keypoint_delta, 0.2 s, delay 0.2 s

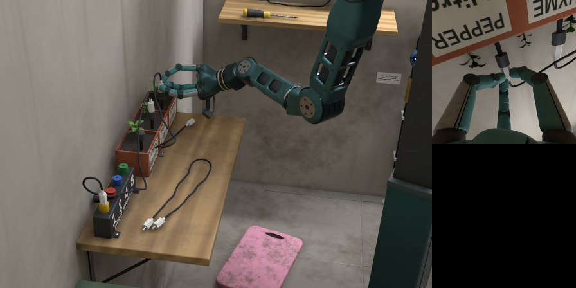R -129 818 1619, -99 -1 -10, 8 -73 -68, 4, tips 0 -6 147, 17 10 152, -5 3 149. Base. Camera 955, 1 53 85, 100 -2 0

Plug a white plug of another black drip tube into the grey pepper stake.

R500498501497525523502476477t500523481i456474457m533480463 B500500500
